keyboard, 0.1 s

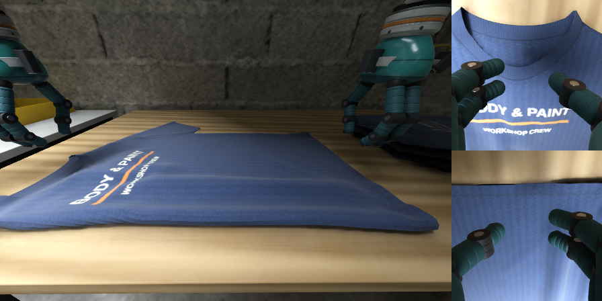R 261 105 273, -1 100 1, 1 1 -100, 41, tips 0 -30 145, 12 28 146, -12 28 147. L -342 106 273, 1 100 0, -1 0 100, 41, tips 0 30 146, 12 -29 147, -12 -29 147. Base. Head 0 28. Camera 200, 0 47 88, 100 0 0

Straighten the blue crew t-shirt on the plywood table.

R> a1 f1 w15 L> f2 w14
